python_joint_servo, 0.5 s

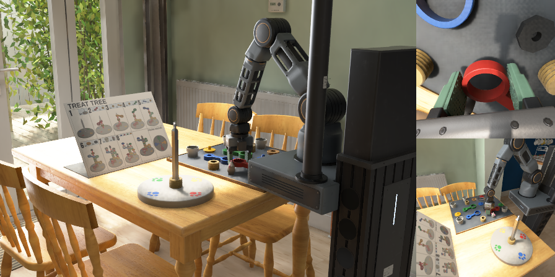R joints -3 38 121 -1 20 -151, 434 21 43, 1 -1 -100, -42 -91 0, 57. Torso joints 508. Base. Camera -903 1136 592, 78 -57 -25, -59 -81 0
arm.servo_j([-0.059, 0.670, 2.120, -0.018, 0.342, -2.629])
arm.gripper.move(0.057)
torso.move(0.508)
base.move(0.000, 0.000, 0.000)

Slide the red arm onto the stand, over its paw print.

arm.servo_j([-0.138, 0.324, 2.184, -0.004, 0.631, -1.937])
arm.gripper.move(0.045)
